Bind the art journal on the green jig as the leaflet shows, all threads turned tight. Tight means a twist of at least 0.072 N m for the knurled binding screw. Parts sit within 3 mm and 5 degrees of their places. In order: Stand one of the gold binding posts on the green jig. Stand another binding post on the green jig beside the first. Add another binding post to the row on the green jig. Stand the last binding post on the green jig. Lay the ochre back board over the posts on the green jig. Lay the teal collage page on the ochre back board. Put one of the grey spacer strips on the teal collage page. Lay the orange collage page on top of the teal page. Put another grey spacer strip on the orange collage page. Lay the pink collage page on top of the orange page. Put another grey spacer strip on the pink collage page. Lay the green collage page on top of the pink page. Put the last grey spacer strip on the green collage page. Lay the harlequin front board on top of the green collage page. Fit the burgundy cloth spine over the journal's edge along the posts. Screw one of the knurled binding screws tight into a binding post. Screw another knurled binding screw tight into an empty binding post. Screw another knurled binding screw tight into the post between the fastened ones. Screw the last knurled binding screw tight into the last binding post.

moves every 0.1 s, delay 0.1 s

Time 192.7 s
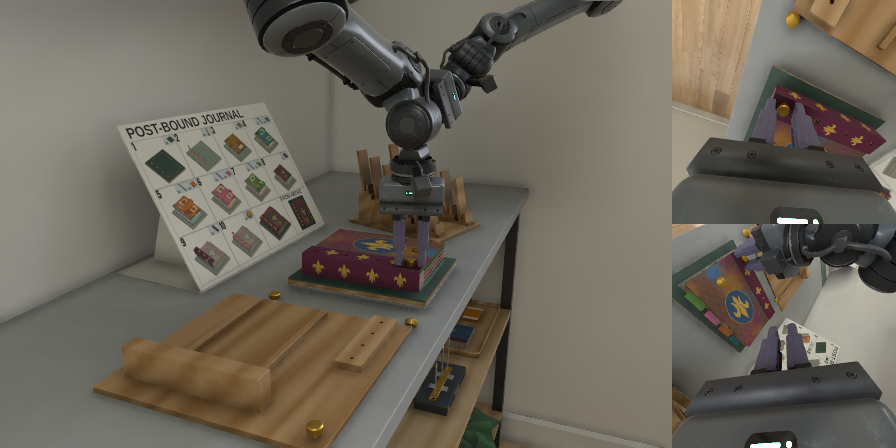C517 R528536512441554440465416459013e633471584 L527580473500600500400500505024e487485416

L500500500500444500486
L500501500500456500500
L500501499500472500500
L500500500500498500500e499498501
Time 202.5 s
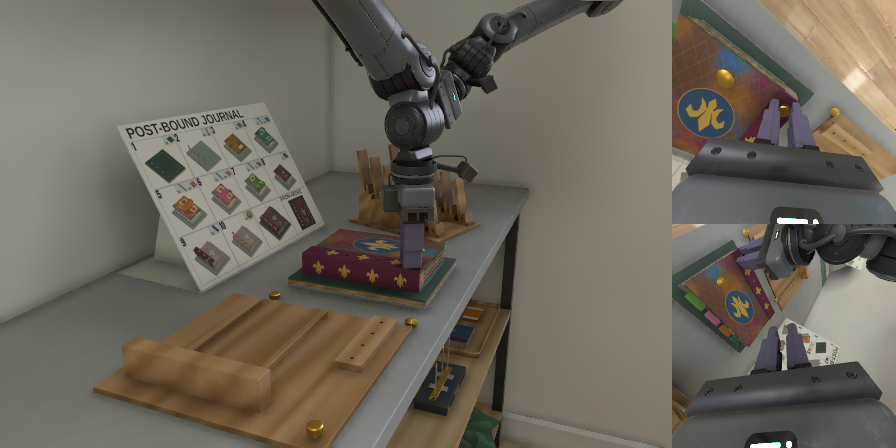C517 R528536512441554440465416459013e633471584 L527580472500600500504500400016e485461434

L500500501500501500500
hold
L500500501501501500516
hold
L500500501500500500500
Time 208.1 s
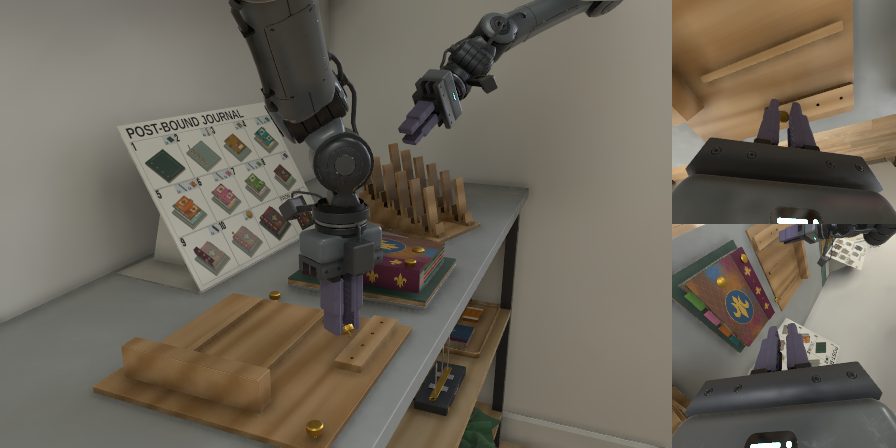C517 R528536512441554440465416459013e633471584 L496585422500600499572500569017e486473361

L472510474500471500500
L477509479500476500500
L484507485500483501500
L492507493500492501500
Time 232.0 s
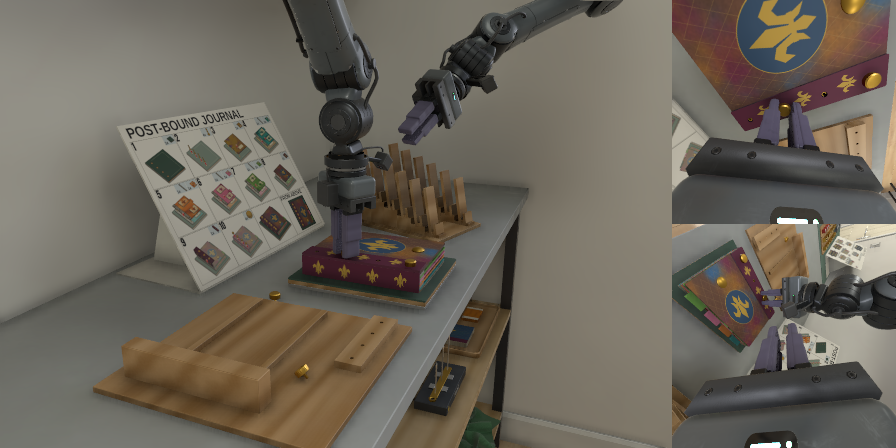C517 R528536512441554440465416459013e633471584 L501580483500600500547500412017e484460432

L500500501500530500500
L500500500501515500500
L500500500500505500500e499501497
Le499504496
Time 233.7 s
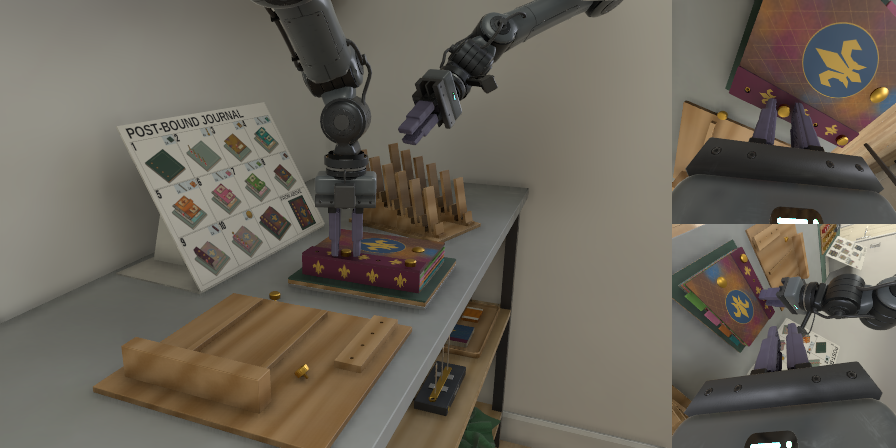C517 R528536512441554440465416459013e633471584 L501580484500600500600500505024e484474422

L500500500500443500500
L500500500500443500500
L500500500500443500500
L500501500500442500500
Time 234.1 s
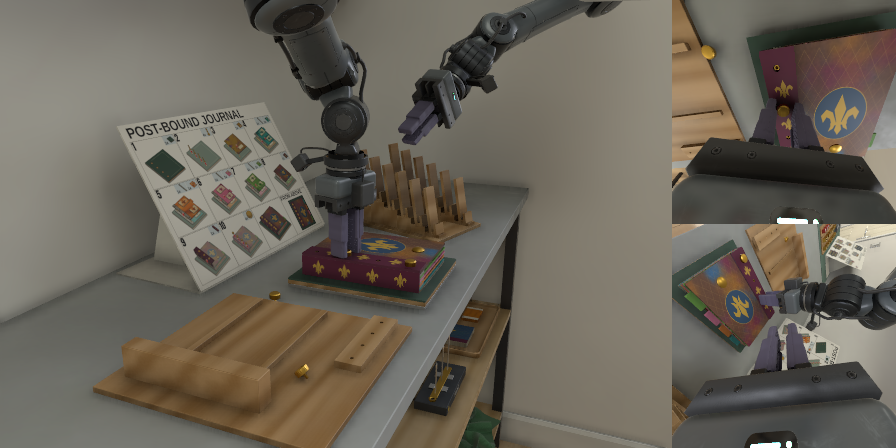C517 R528536512441554440465416459013e633471584 L502580484500600500559500581024e486481418

L500501500500442500500e505510496
L500500500500443500500e502504499
L500500500500442500500e500500501
L501500500500442500500e501502500
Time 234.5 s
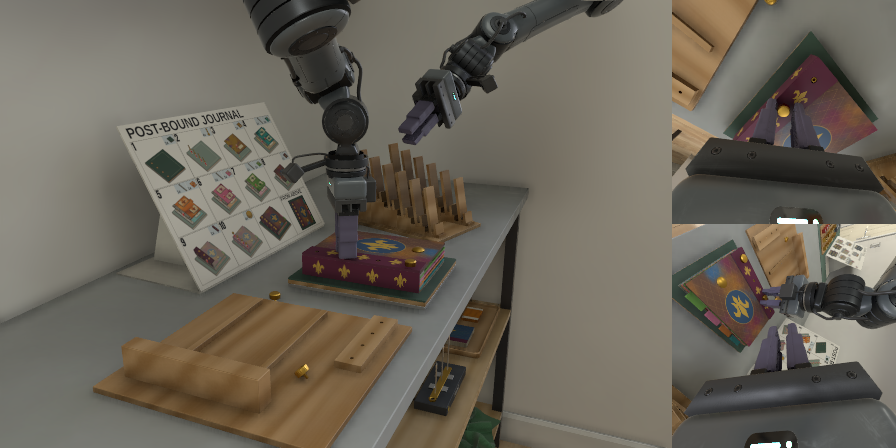C517 R528536512441554440465416459013e633471584 L501580484500600500474500597024e488486416

L500499501500442500500e501500501
L500500500500443500500e499498502
L500500500500443500500e500501500
L500500500500442500500e500500500
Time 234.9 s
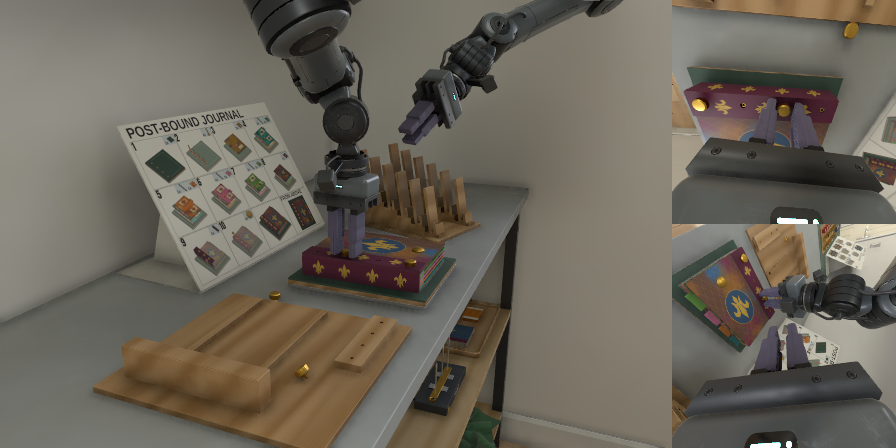C517 R528536512441554440465416459013e633471584 L502580484500600500409499541024e487486416

L500500500500442499500e500498501
L500500501500442500500e500500500
L500500500500442500500
L501500500500445500487
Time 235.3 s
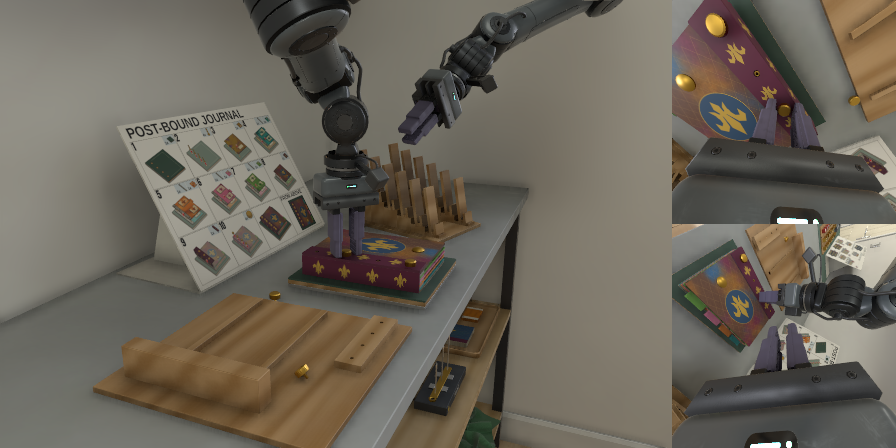C517 R528536512441554440465416459013e633471584 L501580484500600500411500454024e488486416

L500500499500456500500
L500500500500472500500
L500500500500498500500e499497500
L500500500500523500500e495491503
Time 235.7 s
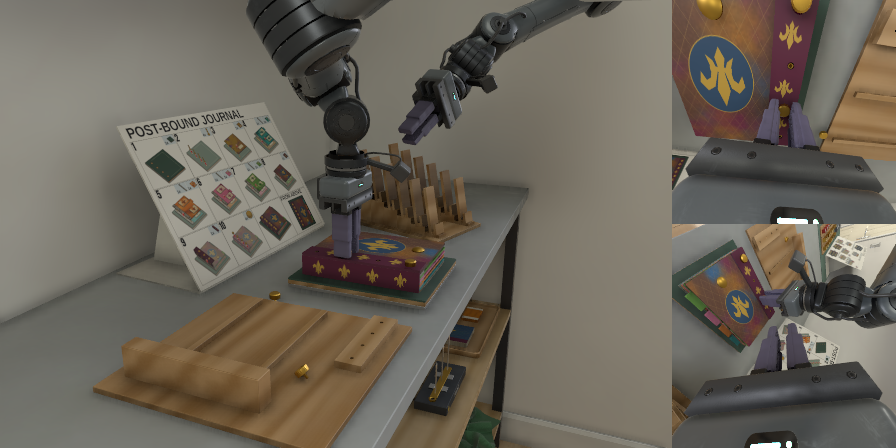C517 R528536512441554440465416459013e633471584 L502580484500600500458500409016e490491415

L500500500500542500500e490480508
L500500500500553500500
L500500500500557500500e492480509
L500500500500558500500
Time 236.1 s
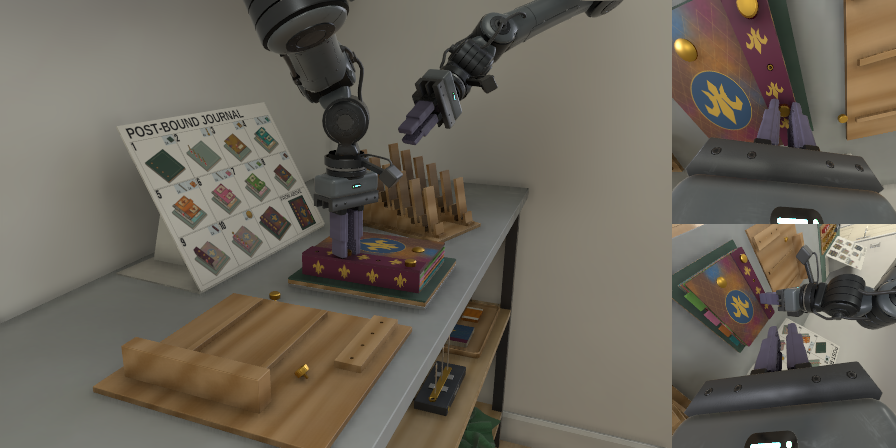C517 R528536512441554440465416459013e633471584 L502580484500600500416500446017e487484417

L500500500500558500500
L500500500500557500500
L500500500500557500500
L500500500500558500500
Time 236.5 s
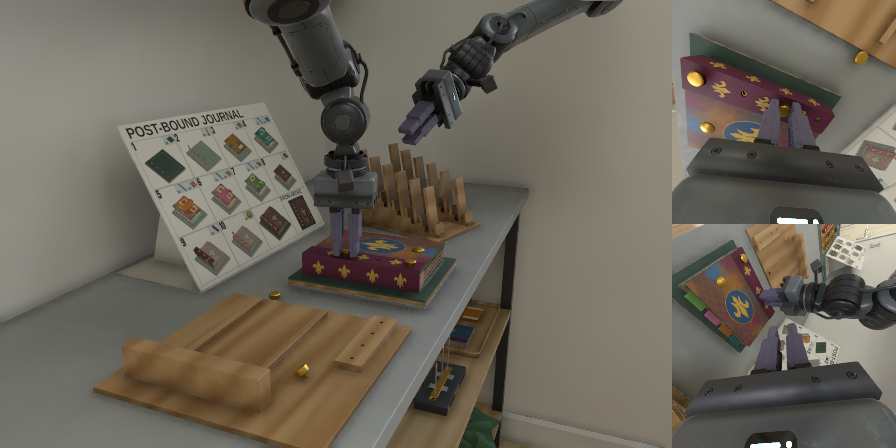C517 R528536512441554440465416459013e633471584 L502580484500600500405500532017e484477421

L500500500500558501500
L500500501500558501500
L500500501500558500500e499480513
L500500501500557500500
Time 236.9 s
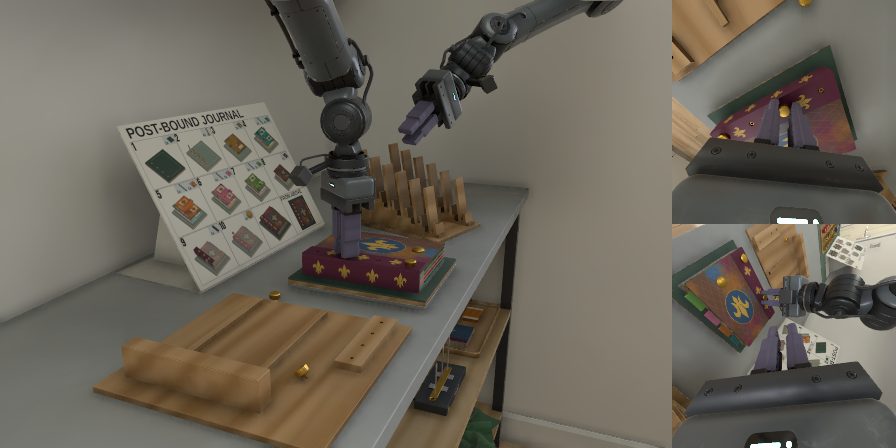C517 R528536512441554440465416459013e633471584 L502580484500600499476500597017e483467427

L500500500501557500500
L500500500501557500500e501480513
L500500500500558500500e502486511
L500500501500558500500e501497503
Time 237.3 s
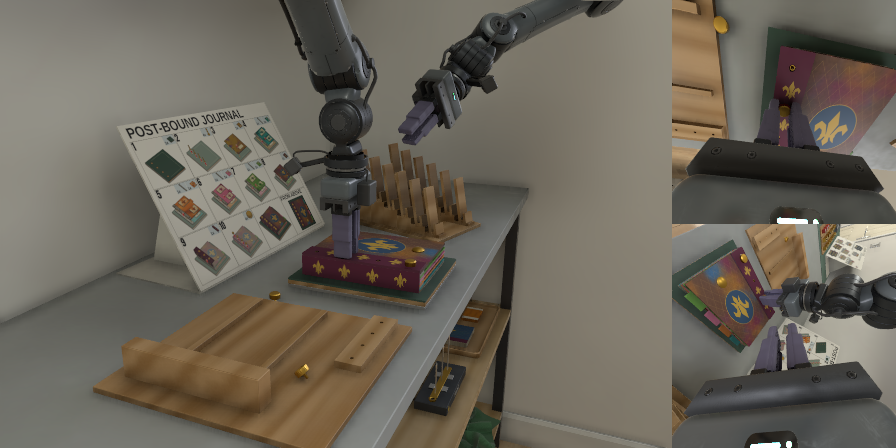C517 R528536512441554440465416459013e633471584 L502580483500600500551500586017e483461431

L500500501500557500500e500502499
L500500500500557500500e500501500
L500500500500558500500e499499498
L500500500500558500500e500501500
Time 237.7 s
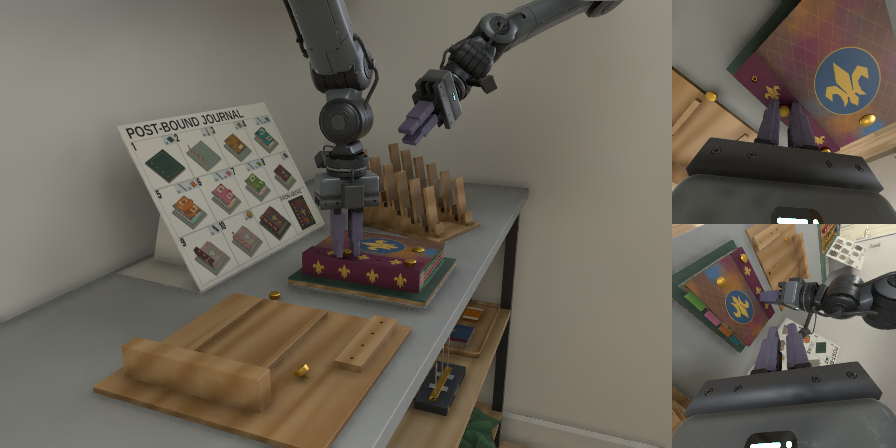C517 R528536512441554440465416459013e633471584 L502580484500600500599500515017e484460432

L500500500500558500500e500501500
L500500501500558499500e500500500
L500500501500558499500e500499500
L500500500500556500510
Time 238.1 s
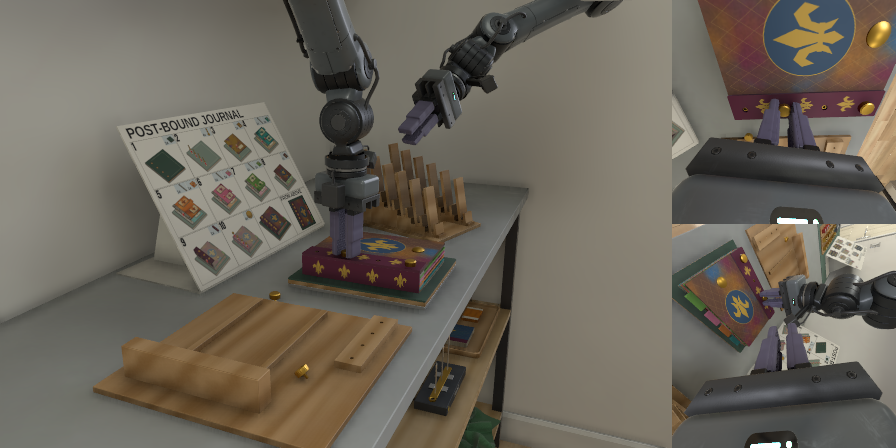C517 R528536512441554440465416459013e633471584 L502580484500600500573500432017e484460432

L500500500501544500507e500496502
L500500500500530500500
L500500500500516500500e500501500
L500500501
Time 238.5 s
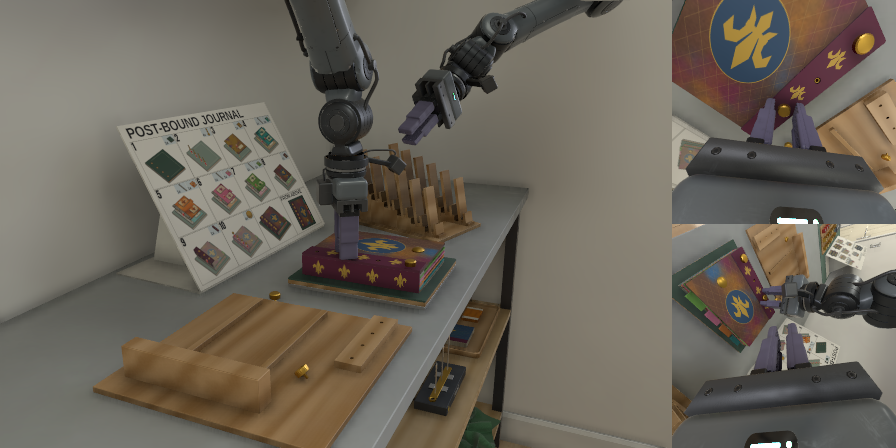C517 R528536512441554440465416459013e633471584 L502580483500600500515500401027e484458433

hold
hold
hold
hold
L500500500500486500500
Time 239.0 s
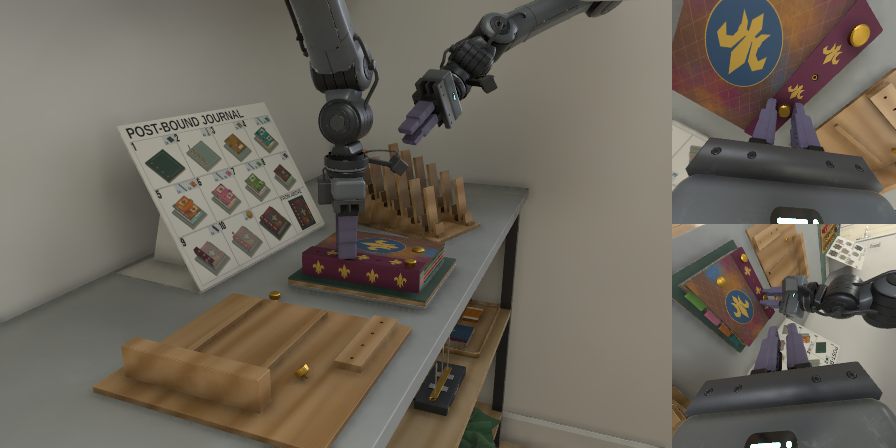C517 R528536512441554440465416459013e633471584 L502580484500600500510500401024e484459433

L500500500500471500500
L500500500500457500500
L500500500500447500500
L500501500500444500500
